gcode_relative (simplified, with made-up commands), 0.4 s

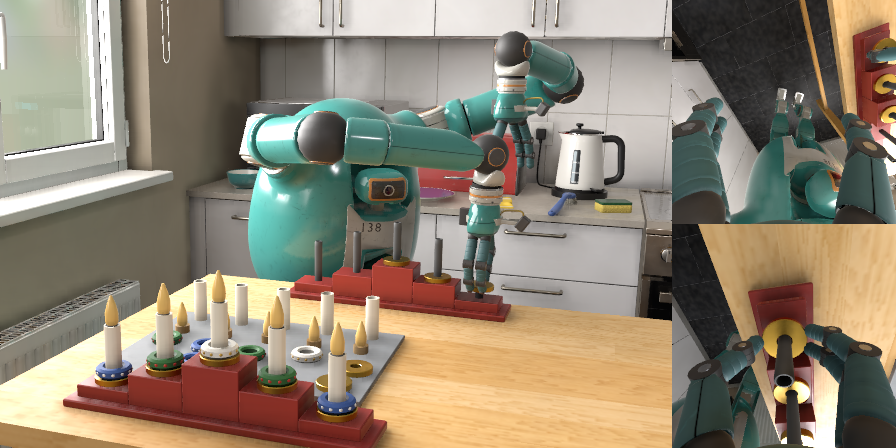R 481 -58 64, -2 0 -100, 48 -88 -1, 44, tips 0 -31 146, 12 30 146, -12 30 146. L 350 155 251, 1 0 -100, 19 -98 0, 126, tips 0 75 145, 12 -74 147, -12 -74 147. Base. Camera 1485 -1167 467, -78 60 -20, 61 79 1

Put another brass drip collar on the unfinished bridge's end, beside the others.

T1 G91 G1 X-0.1 Y0.1 Z-13.4 A0.0 B0.0 C0.0 S29.6
